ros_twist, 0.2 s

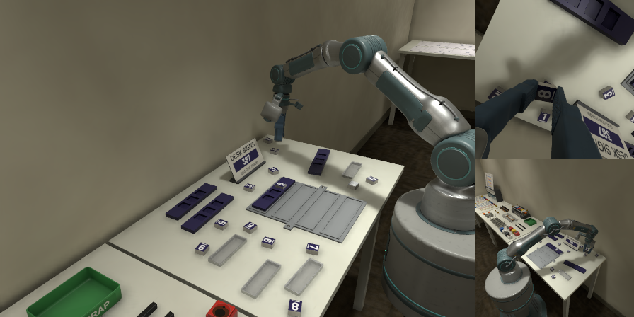R 696 -196 76, -4 13 -99, -38 91 13, 30. Base. Camera -31 1035 678, 54 -72 -44, -80 -60 -1

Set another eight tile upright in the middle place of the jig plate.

twist: {linear: {x: -0.151, y: 0.241, z: 0.039}, angular: {x: -0.03, y: -0.07, z: 1.06}}
gripper: {position: 0.021}
cmd_vel: {linear: {x: 0.000, y: 0.000}, angular: {z: 0.00}}
